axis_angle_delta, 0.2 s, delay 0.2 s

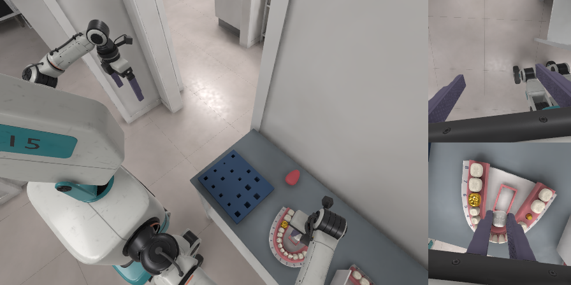R 367 -529 951, 0 1 -100, 0 -100 -1, 25. L 400 330 1145, 0 0 -100, 0 -100 0, 128. Base. Camera 131 -388 1786, 37 35 -86, 62 -78 -5

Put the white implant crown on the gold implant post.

right position: -0.3 -6.3 -1.2; rotation: -0.02 0.01 -1.00 22.6; gripper: 2.0
left position: 0.0 0.0 0.0
base: 0.0 0.0 0.0
